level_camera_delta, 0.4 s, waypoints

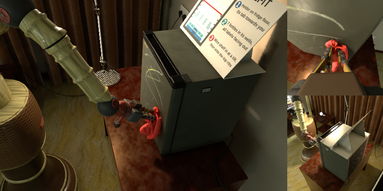R 73 784 689, 64 65 42, 54 1 -84, 15. Base. Camera 1780, 3 69 72, 100 -5 0

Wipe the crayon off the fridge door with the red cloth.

R509495484500501499494 B500500500
